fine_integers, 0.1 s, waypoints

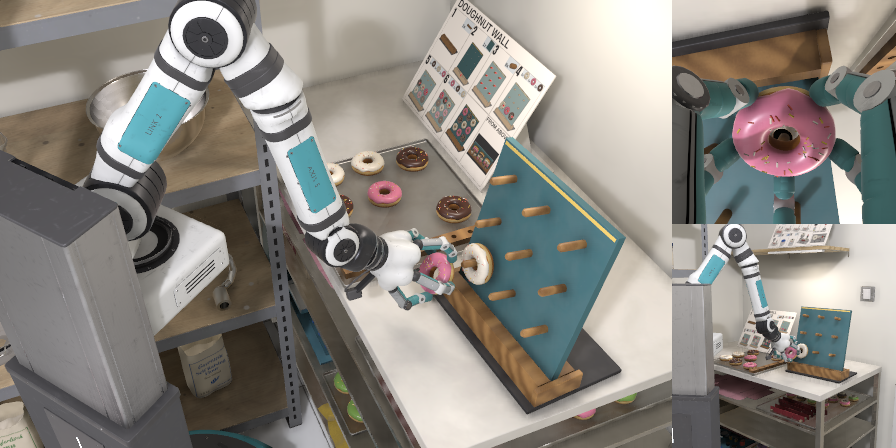R 376 -395 122, 65 -41 -64, 72 6 69, 69, tips 0 -42 146, 40 -13 147, 25 35 147, -25 34 146, -40 -13 146. Base. Camera -563 -835 1146, 62 43 -66, 54 -84 -3
37586,-39549,12201,16974,15187,2923,6925,0,-4232,14628,4024,-1296,14664,2522,3490,14657,-2485,3448,14636,-4016,-1302,14635,0,0,0

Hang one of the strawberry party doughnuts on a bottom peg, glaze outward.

34788,-44410,13138,15246,13730,3510,5461,0,-3954,14657,3684,-1191,14618,2380,3313,14677,-2342,3287,14658,-3803,-1288,14662,-10,-18,2
